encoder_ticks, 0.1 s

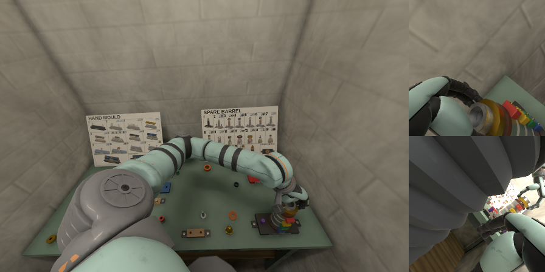R joints -48 20 -5 132 89 -59 -66, 155 -175 13, 24 27 -93, 51 78 36, 81, tips 13 -10 103, 18 89 104, 3 90 105. L joints 56 43 -57 120 70 -84 62, 419 34 162, 0 1 -100, -71 70 1, 49, tips 13 -7 104, 20 -69 105, 6 -69 105. Torso joints 297. Base. Head 45 36. Camera 91 62 637, 53 57 -63, 70 -71 -5
1502,2273,1991,3549,3061,1375,1300,81,13,-10,103,18,89,104,3,90,105,2690,2535,1398,3410,2849,1093,2751,49,13,-7,104,20,-69,105,6,-69,105,297,0,0,2048,2559,2458

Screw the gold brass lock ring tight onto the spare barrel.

1502,2273,1991,3550,3061,1375,1300,81,13,-10,103,18,89,104,3,90,105,2686,2548,1413,3382,2921,1166,2551,34,14,-25,102,20,-60,104,5,-59,103,297,0,0,2048,2558,2458
